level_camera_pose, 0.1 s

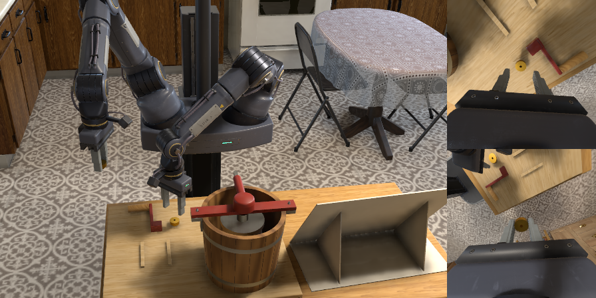R -318 770 1160, 0 100 0, -21 0 -98, 28. L -134 966 1223, 0 100 1, -80 0 60, 50. Base. Camera 1045, 1 53 85, 100 -2 0
R420693540500600500479500402028 L467741556500600501420500560050 B500500500

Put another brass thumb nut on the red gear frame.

R421693540500600500479500402000 L466744556500600500420500560050
